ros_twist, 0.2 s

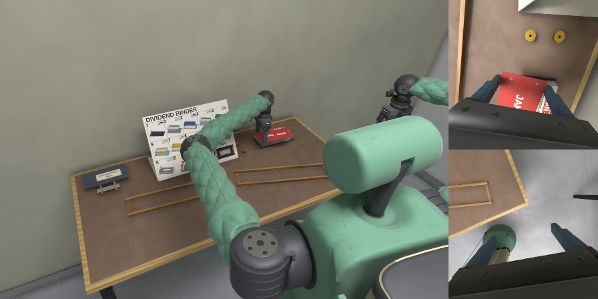R 550 -527 288, 0 0 -100, 0 -100 0, 110. L 915 -125 87, -1 0 -100, 100 0 -1, 89. Base. Camera -267 434 996, 75 -23 -61, -28 -96 2

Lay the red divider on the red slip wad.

right_twist: {linear: {x: 0.001, y: -0.003, z: -0.002}, angular: {x: 0.00, y: 0.00, z: 0.00}}
right_gripper: {position: 0.110}
left_twist: {linear: {x: 0.166, y: -0.182, z: -0.040}, angular: {x: 0.02, y: 0.00, z: 0.38}}
left_gripper: {position: 0.084}
cmd_vel: {linear: {x: 0.000, y: 0.000}, angular: {z: 0.00}}
